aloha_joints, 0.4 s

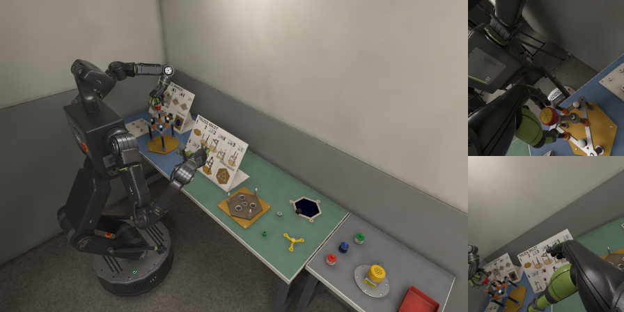R joints -14 39 73 122 -66 91 -132, 277 -381 376, 23 92 -31, 97 -25 0, 96, tips 15 -12 123, 21 106 124, 4 106 125, -13 107 122, -28 104 102. L joints 107 31 -103 76 131 -114 -134, 442 192 298, 3 -5 -100, 100 -3 3, 48, tips 15 -16 124, 24 -78 125, 6 -78 126, -10 -40 64, -21 -39 57. Torso joints 441. Base. Camera -284 -1211 1141, 55 55 -63, 73 -68 4
[1.867, 0.547, -1.804, 1.318, 2.293, -1.989, -2.347, 0.50, 0.015, -0.016, 0.124, 0.024, -0.078, 0.125, 0.006, -0.078, 0.126, -0.010, -0.040, 0.064, -0.021, -0.039, 0.057, -0.251, 0.679, 1.268, 2.131, -1.159, 1.585, -2.312, 1.00, 0.015, -0.012, 0.123, 0.021, 0.106, 0.124, 0.004, 0.106, 0.125, -0.013, 0.107, 0.122, -0.028, 0.104, 0.102, 0.441, 0.000, 0.000, 0.000]

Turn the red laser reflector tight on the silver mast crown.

[1.885, 0.592, -1.843, 1.309, 2.387, -1.897, -2.082, 0.49, 0.015, -0.016, 0.125, 0.024, -0.078, 0.125, 0.006, -0.078, 0.126, -0.010, -0.040, 0.066, -0.021, -0.039, 0.059, -0.251, 0.681, 1.269, 2.133, -1.158, 1.584, -2.308, 1.00, 0.015, -0.012, 0.123, 0.021, 0.106, 0.124, 0.004, 0.106, 0.125, -0.013, 0.107, 0.122, -0.028, 0.104, 0.102, 0.440, 0.000, 0.000, 0.000]
